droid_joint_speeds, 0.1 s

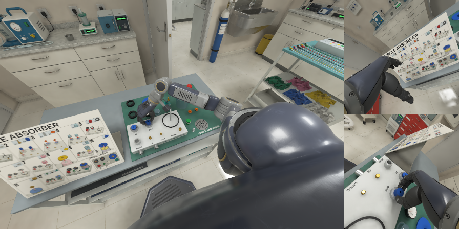R joints 45 58 -79 89 85 -73 -49, 467 -95 85, 1 0 -100, 10 99 0, 20, tips 15 29 124, 24 65 125, 6 64 126, -10 43 56, -22 41 51. L joints -91 -66 146 124 83 -114 16, 319 370 309, 0 0 -100, -100 0 0, 96, tips 15 12 123, 21 -106 124, 4 -106 125, -13 -107 122, -28 -104 102. Torso joints 559. Base. Head -30 54. Camera 96 -36 630, 51 -30 -81, -50 -86 0

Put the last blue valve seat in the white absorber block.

[0.00, -0.01, -0.01, 0.01, -0.01, 0.01, 0.00, 0.94, 0.000, 0.000, 0.000, 0.000, 0.000, 0.000, 0.000, 0.000, 0.000, 0.000, 0.000, 0.000, 0.000, 0.000, 0.000, 0.00, 0.00, 0.00, 0.00, 0.00, 0.00, 0.00, 0.00, 0.000, 0.000, 0.000, 0.000, 0.000, 0.000, 0.000, 0.000, 0.000, 0.000, 0.000, 0.000, 0.000, 0.000, 0.000, 0.000, 0.000, 0.000, 0.00, 0.00, 0.00]
